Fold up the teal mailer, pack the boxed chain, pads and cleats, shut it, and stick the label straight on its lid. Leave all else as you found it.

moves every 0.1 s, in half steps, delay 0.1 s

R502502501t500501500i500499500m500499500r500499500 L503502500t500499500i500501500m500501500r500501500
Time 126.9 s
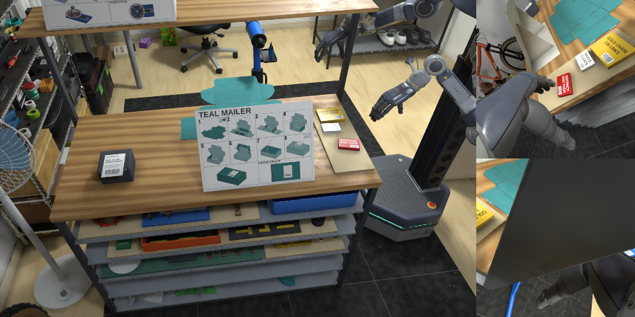C545 R601721635500600500402500483096t515488623i521606624m504606625r487607622l472604602e656713699 L639724536500600500599500517096t515512623i521394624m504394625r487393622l472396602e714719499

R515500507t500509501i500491501m500491500r500491500l500493504 L506498499503498500500t500491501i500509501m500509500r500509500l500507504
R537496515t500511501i500487501m500488500r500488500l500491505 L507492498508496499500t500489501i500513501m500512500r500512500l500509505
R559490522t500515501i500486501m500488500r500488500l501491504 L513486497517494498500t500485501i500514501m500512500r500512500l501509504
R574488529t500513500i500488500m500488500r500488500l501490504 L517480495523490498500t500487500i500512500m500512500r500512500l501510504
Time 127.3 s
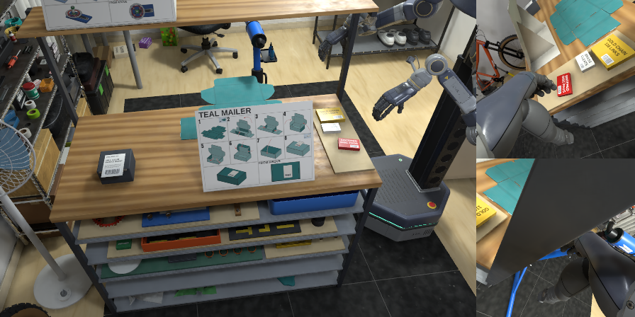C545 R606720637500600500402500483083t515498624i521594625m504596625r488597622l472597606e658714700 L640723536501600505598499519083t515502624i521406625m504404625r488403622l472403606e714719499

R580488532t500512500i500489500m500488500r500488500l500492503e527490537 L518478494524488496500t500488500i500511500m500512500r500512500l500508503
R582486533t500513500i500489500m500488500r500488500l500487502e526460560 L518478494527488496500t500487500i500511500m500512500r500512500l500513502e505490491
R572484532494504495500t500512500i500488500m500488500r500488500l500488500e529450565 L518478494527490496500t500488500i500512500m500512500r500512500l500512500e512480482
R556482533483508489500t500510500i500488500m500488500r500488500l500490499e536456560 L518478494525490497500t500490500i500512500m500512500r500512500l500510499e519472477
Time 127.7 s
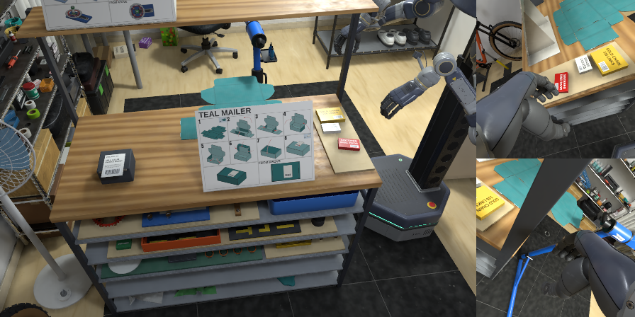C545 R623716643500600499401500483052t515513624i521580626m504582625r488582622l473583610e665713708 L643718535502597524596491527052t515487624i521420626m504418625r488418622l473417610e716720499

R536478529476512485500t500508500i500494500m500493500r500495500l500492499e539466550 L518478494524488496500t500492500i500506500m500507500r500505500l500508499e522472476
R519476524471514484500t500502500i500496500m500495500r500495500l500495500e537474537 L519478495524488496500t500498500i500504500m500505500r500505500l500505500e518480484
R509478520470514483500t500503500m500497500r500497500e536480529 L518478494525488497500t500497500m500503500r500503500e517484488
R506480521470514483500i500497500m500499500l500499500e532492521 L518480494527488496500i500503500m500501500l500501500e524482486
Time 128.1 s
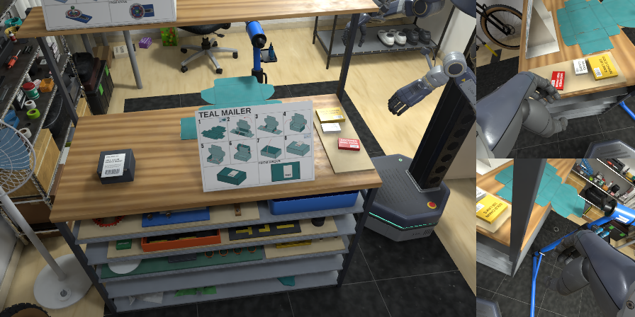C545 R630711648509598480401507491035t515522624i521571626m504572625r488573622l473573609e675707719 L647712534501591542593484532035t515478624i521429626m504428625r488427622l472427609e722716496

R508480522471514484500t500508498i500495499m500497499e528506510 L518480494527490496500t500492498i500505499m500502499e522482489
R508480522471514484500t500501500i500500499m500499500e524514502 L518478494525490497500t500499500i500500499m500501500e515492497
R509482520470514483500i500502500e529502508 L519478495525488497500i500498500
R509482520470514483500e536490516 L519480495527488496500e516496500
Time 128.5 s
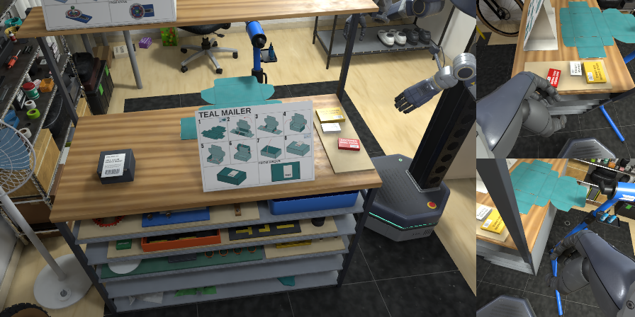C545 R632705652518587454402520500029t515525624i521569625m504570625r488571622l472573609e685709722 L651706534499579561589473537029t515475624i521431625m504430625r488429622l472427609e728715495

R509482520471514484500e530496511 L519480495525490495500e526486493
R509480520471514484500 L519480495524490496500e526486493
R509482520470514483500 L519480495525488497500e518496500
R509482520470514483500 L519480495527488496500e515502504
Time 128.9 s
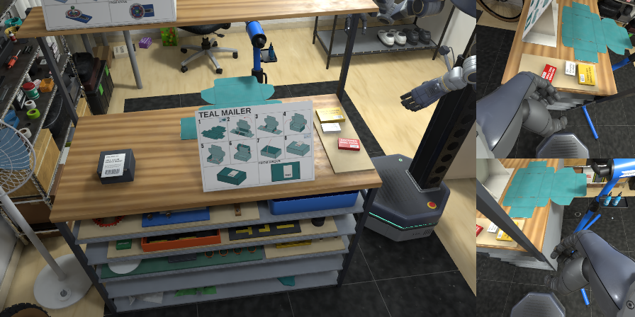C545 R634700656522572434406533504031t515524624i521570625m504570625r488571622l472573609e692711723 L655700533495566575585463538031t515476624i521430625m504430625r488429622l472427609e734715495

R509482520471516484500 L519480495527490496500
R510484519471514484500 L519480495525490497500
R512484517471514484500 L521480496524488496500
R510482519471514484500 L520482498525488495500
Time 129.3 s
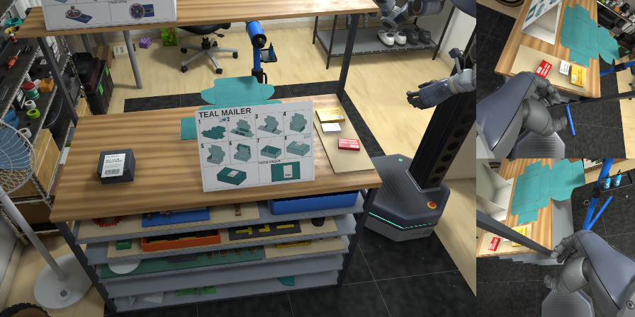C545 R636695659522555419410544506031t515524624i521570625m504570625r488571622l472573609e696715721 L658695533491552585581455537031t515476624i521430625m504430625r488429622l472427609e736717497

R509486515479510488500 L514486499520492498500
hold
R502502501498500499500
hold
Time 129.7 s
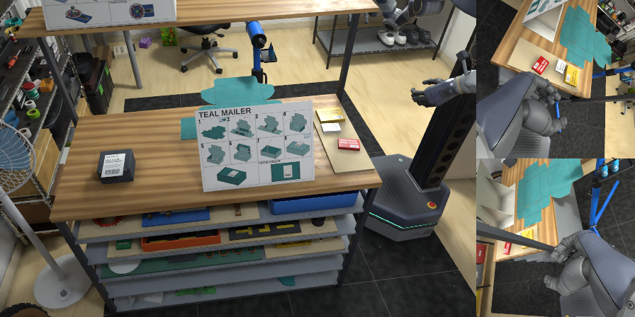C545 R637692661520543412414550506031t515524624i521570625m504570625r488571622l472573609e699718719 L660692533487543589579449536031t515476624i521430625m504430625r488429622l472427609e738719499

R503502500500500500500
L503502500
hold
L506504499
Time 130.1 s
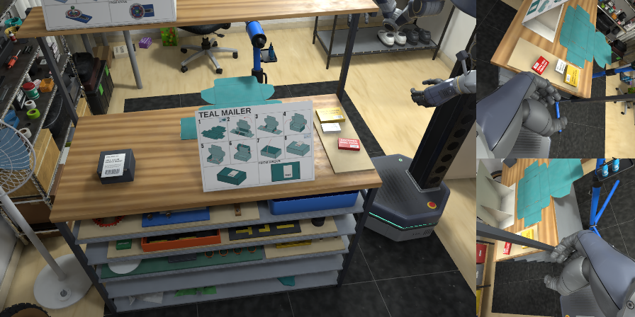C545 R637692661520543412414551506031t515524624i521570625m504570625r488571622l472573609e699718719 L660692532487543589579450536031t515476624i521430625m504430625r488429622l472427609e738719499

hold
hold
hold
B500501499
B499505497
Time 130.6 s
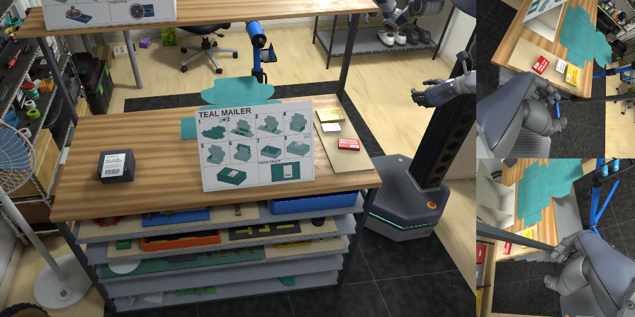C545 R637692661520543412414551506031t515524624i521570625m504570625r488571622l472573609e699718719 L660693532487543589579450536031t515476624i521430625m504430625r488429622l472427609e738719499

B499511494
B499517490
B498523487
B497528484
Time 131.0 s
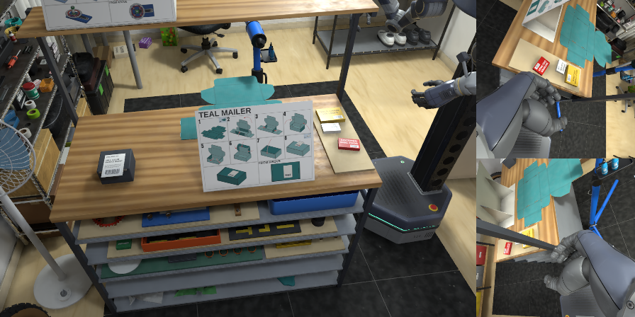C545 R639693658518543412414551507031t515524624i521570625m504570625r488571622l472573609e702718716 L660693529489544589579450534031t515476624i521430625m504430625r488429622l472427609e737719495

B497532482
B497537479
B497542476
B497546473
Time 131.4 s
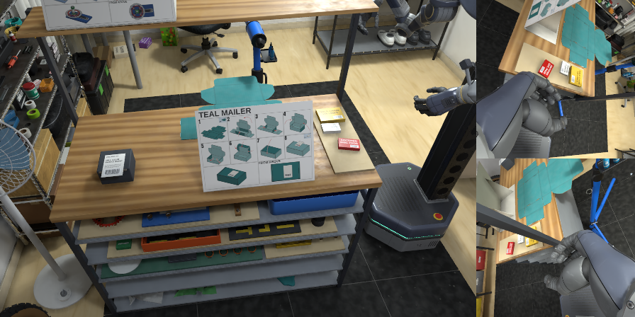C545 R647693648512543411415551513031t515524624i521570625m504570625r488571622l472573609e714718700 L658693518496543590582450528031t515476624i521430625m504430625r488429622l472427609e733719477

B496550471
B496554469
B496558467
B496561466
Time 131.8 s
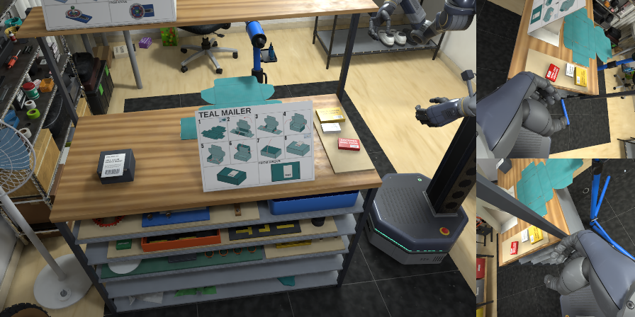C545 R656692633503543410416551521031t515524624i521570625m504570625r488571622l472573609e728718678 L655693502504543590584450520031t515476624i521430625m504430625r488429622l472427609e726719455

B496563464
B496565462
B495567461
B495569461
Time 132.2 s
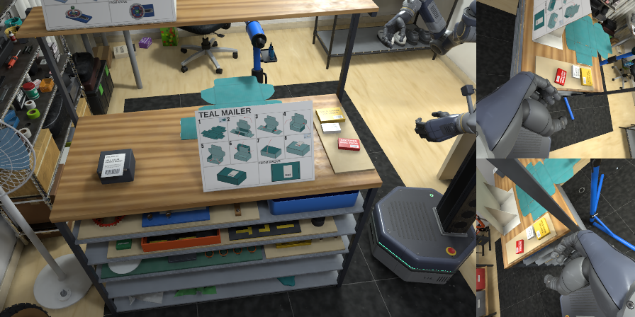C545 R664692616494543410419551530031t515524624i521570625m504570625r488571622l472573609e739718658 L650693486513543589586450512031t515476624i521430625m504430625r488429622l472427609e717719435

B496570460
B496571459
B495571459
B495571459
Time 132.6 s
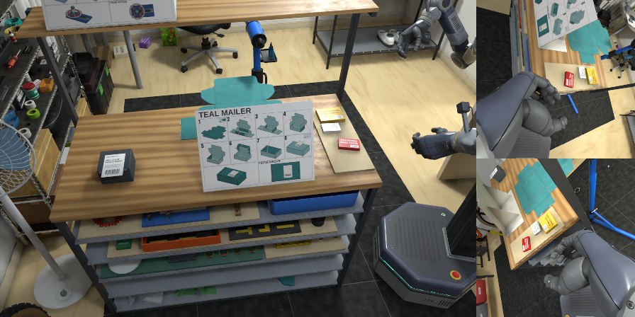C545 R672692591482543412424551541031t515524624i521570625m504570625r488571622l472573609e753718619 L640693465525543586586450500031t515476624i521430625m504430625r488429622l472427609e698719402

B496571460
B496570460
B496568461
B496565462
